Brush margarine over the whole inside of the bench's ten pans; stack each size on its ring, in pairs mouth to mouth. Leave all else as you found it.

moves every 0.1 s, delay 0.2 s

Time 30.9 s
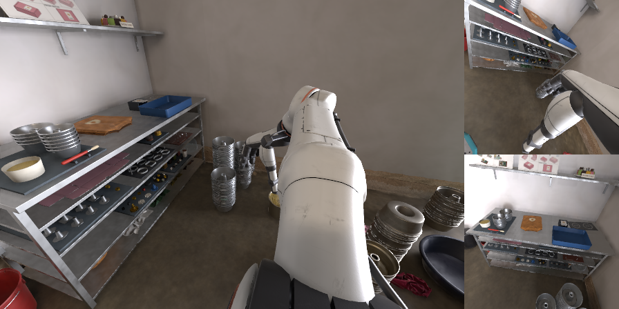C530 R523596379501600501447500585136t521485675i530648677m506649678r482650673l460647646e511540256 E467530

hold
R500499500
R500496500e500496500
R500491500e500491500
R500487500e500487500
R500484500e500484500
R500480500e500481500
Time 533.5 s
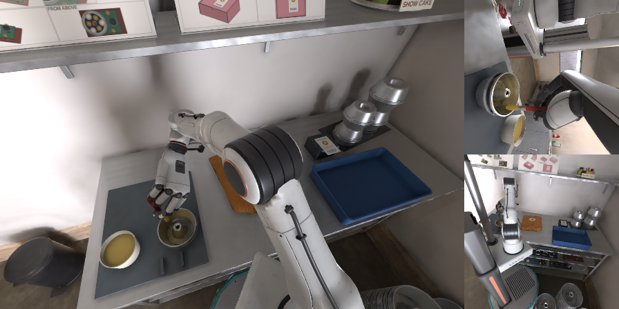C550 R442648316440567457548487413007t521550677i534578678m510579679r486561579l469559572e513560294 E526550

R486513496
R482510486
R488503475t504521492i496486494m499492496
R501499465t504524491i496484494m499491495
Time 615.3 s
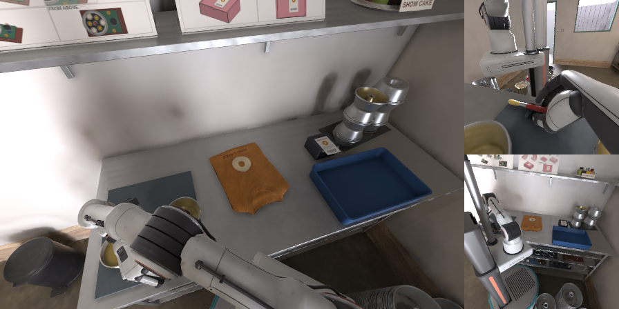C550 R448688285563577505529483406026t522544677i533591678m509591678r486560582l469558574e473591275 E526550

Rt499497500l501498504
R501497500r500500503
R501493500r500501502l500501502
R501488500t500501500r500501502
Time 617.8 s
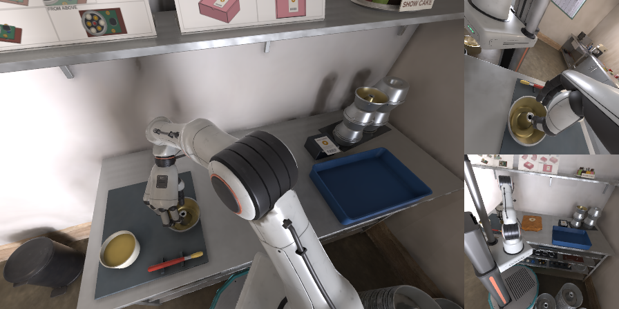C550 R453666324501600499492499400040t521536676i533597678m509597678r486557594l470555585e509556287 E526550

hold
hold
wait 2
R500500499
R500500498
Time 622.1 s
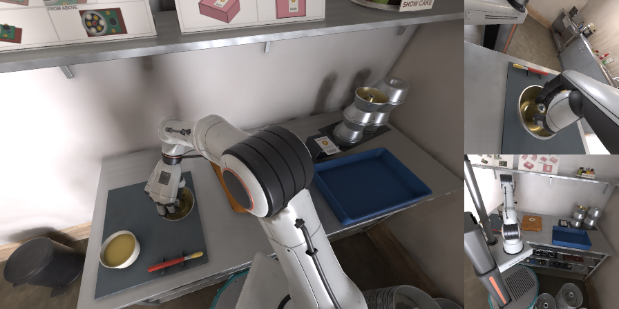C550 R446671334491599513467509406025t521543676i534589678m509591678r486559580l469559573e513554287 E526550

R481498528516522510500
R482497525516521509500
R484496523516520508500
R486497521516520507500
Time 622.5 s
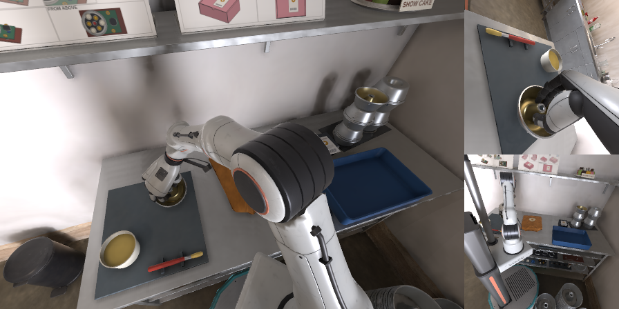C550 R437672350485591537436520426025t521543676i534589678m509591678r486561580l469559573e516550283 E526550

R489498518515520505500
R492500515515519503500
R494500513515519502500
R494500511515518502500
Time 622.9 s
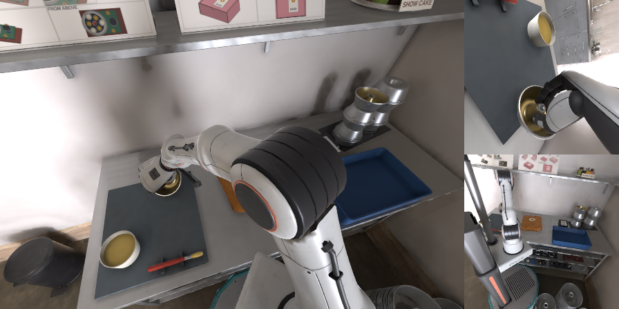C550 R431671360490581557417525450025t521543676i534589678m509591678r486561580l469559572e516547278 E526550

R496500510515518501500
R498501508515518500500
R500501506515519500500
R502500505515520500500
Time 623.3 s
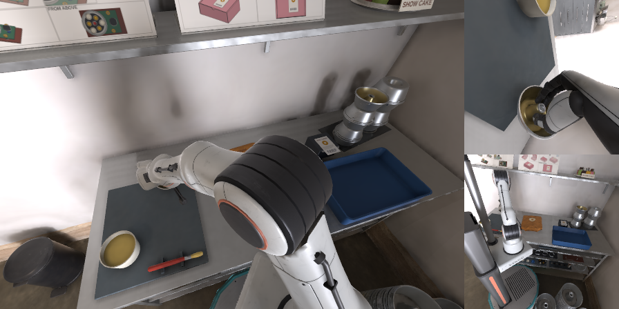C550 R429670367509566575406530485025t521543676i534589678m509591678r486561580l469559572e511548275 E526550

R505501503514521500500
R508503501513521500500
R511504497512521499500
R513505494511519498500
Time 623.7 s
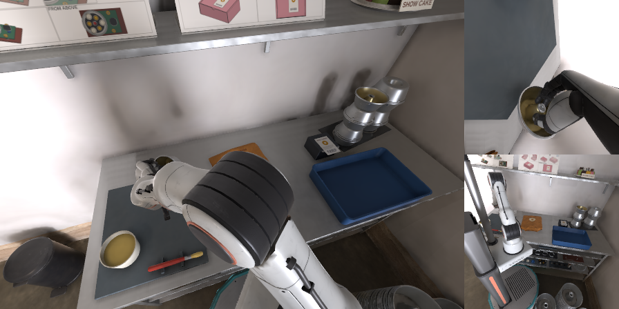C550 R431670371533550580407529520025t521543676i534589678m509591678r486561580l469559572e502552273 E526550

R511504493508515499500
R509504493505511499500
R506502495503506499500
Rt505528491
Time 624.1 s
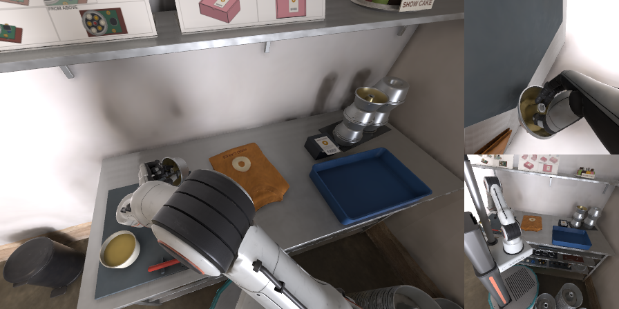C550 R437672369555539574416525549025t521543676i534589678m509591678r486561580l469559572e493559272 E526550

hold
hold
hold
hold
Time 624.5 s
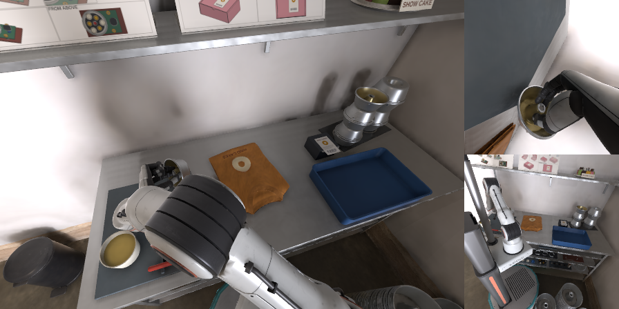C550 R438672368559537572419524554026t522543676i534589678m509591678r486561580l469559572e491561272 E526550

R501499501
hold
hold
hold
R501502499501497502500
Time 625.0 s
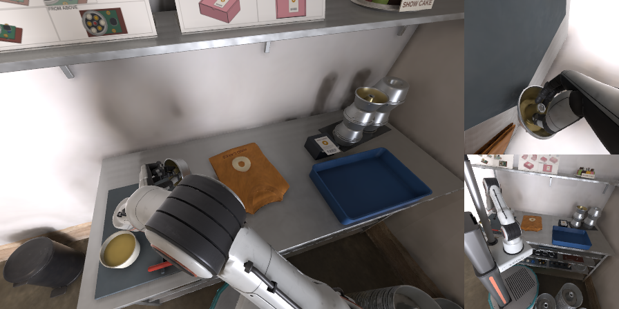C550 R438672368559537572419524554026t522543676i534589678m509591678r486561580l469559572e491561272 E526550

R502505498500494503500
R502507498500494503500
R501508499500496502500
R501509499500498501500
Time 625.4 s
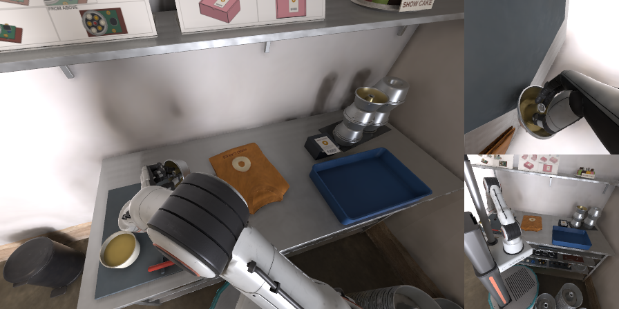C550 R438674368554538575416522550026t522543676i534589678m509591678r486561580l469559572e491560272 E526550

R501507500
R501503500
R501501500
hold
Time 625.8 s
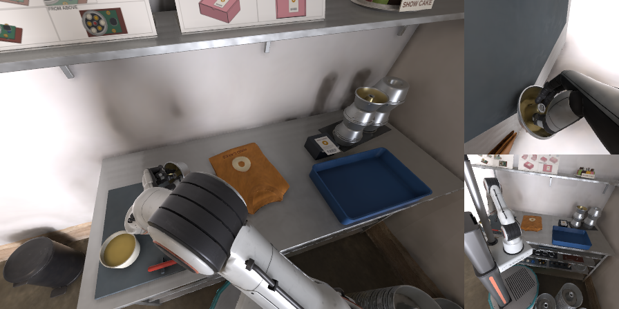C550 R438677368551539577414520547026t522543676i534589678m509591678r486561580l469559572e491561273 E526550

hold
Rt502515496i499492498m500492497
Rt501500500i500500501m500499500
Rt500499500i500501500m500501500
Rt500499500i500502500m500502500
Rt500499500m500503500
Rt501498500i500503500m500503500
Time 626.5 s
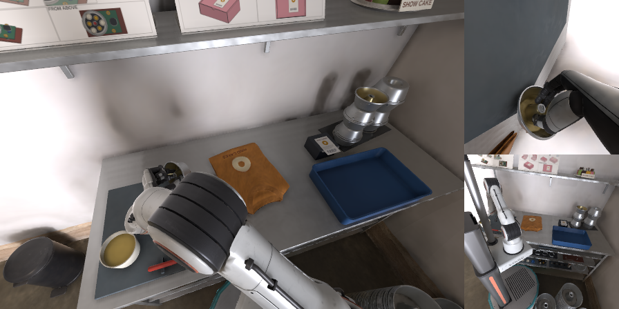C550 R438677368551539576414520547029t522541677i534590679m509591678r486561580l469559572e491561273 E526550

Rt501492500i500509500m500509500r500497504l501498503
Rt500491500r500495505l501496505
Rt499494500m500505500r500498508l501498507
Ri499502500r500499505l500499504
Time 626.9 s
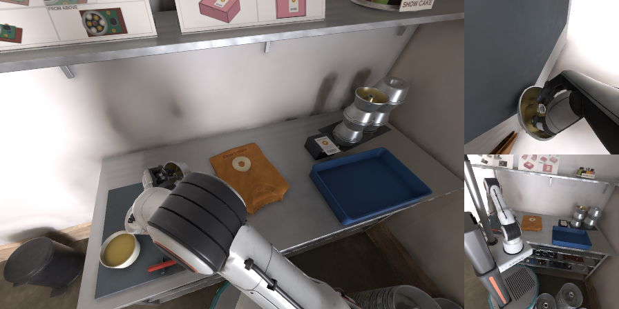C550 R438678368552539576414521547042t522535677i534597678m509599678r486559582l469558574e491561273 E526550

Rr500500504l501500503
Rr500500503l501500502
Rt500501500r500500503l501500502
Rr500500503l500500503
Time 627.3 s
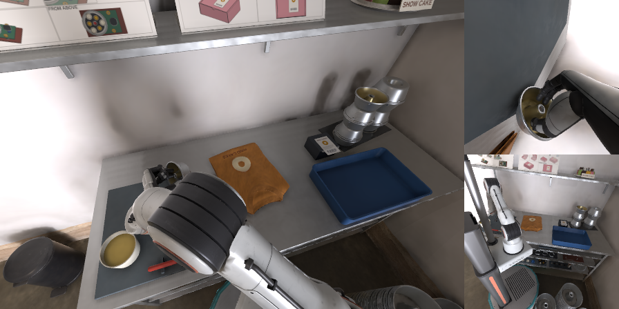C550 R438678368552539576414521547049t521531677i533601678m509602678r486557589l470556580e491561273 E526550

R497496494r500500503
R489490485r500500503l500500503
R482484477
R479481472
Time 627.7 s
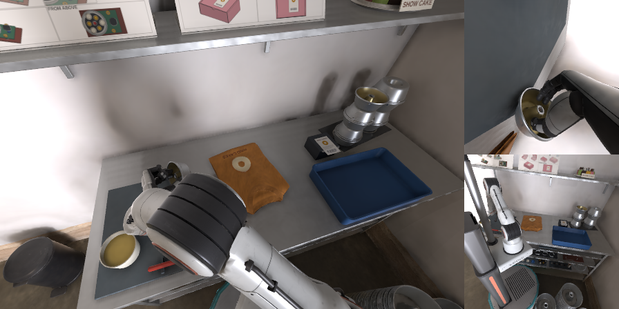C550 R437677367552539576414521547048t521532677i533601678m509602678r486557592l469555583e491561272 E526550

R484485478
R493493490
hold
hold
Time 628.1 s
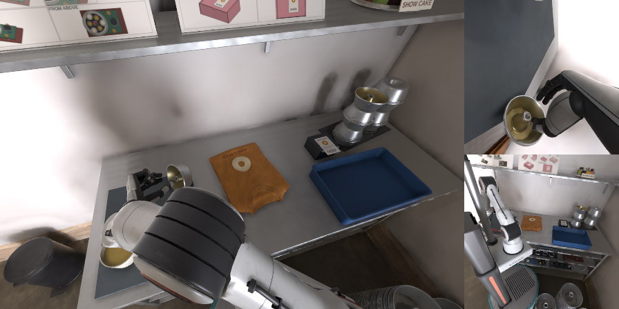C550 R429670357551539577414520547048t521532677i533601678m509602678r486557594l469555585e490559266 E526550

hold
hold
hold
hold
